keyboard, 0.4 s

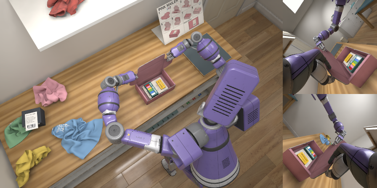R 209 1194 777, -46 89 3, -69 -33 -65, 10, tips 14 28 123, 16 64 125, 6 43 72, -10 40 64. L -36 1195 622, 17 89 42, -88 33 -34, 13, tips 14 -28 124, 15 -68 125, 6 -43 73, -10 -40 65. Base. Camera 2212, 2 92 40, 100 -2 0

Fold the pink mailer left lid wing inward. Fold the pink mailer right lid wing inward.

R> s15 k4 e21 l1 x10 thumb 0 -2 1 index 0 3 1 middle 0 0 -3 ring 0 0 -3 L> d13 f1 s6 k3 q21 l2 x13 thumb 0 2 1 index 0 0 1 middle 0 0 -3 ring 0 1 -4
